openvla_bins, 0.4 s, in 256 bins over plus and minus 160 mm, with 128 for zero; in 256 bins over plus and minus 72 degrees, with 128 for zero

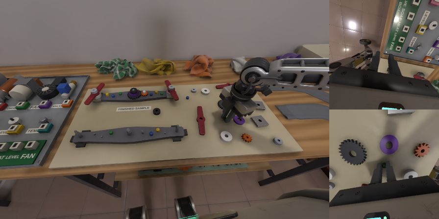R 245 33 502, 0 65 76, 34 71 -61, 12. L -467 85 263, 0 65 76, -7 -76 65, 24. Base. Head -10 49. Camera 1269, 0 -65 -76

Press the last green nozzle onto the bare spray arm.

125 117 114 128 129 129 0 128 128 128 128 128 128 56 128 128 128 128 128
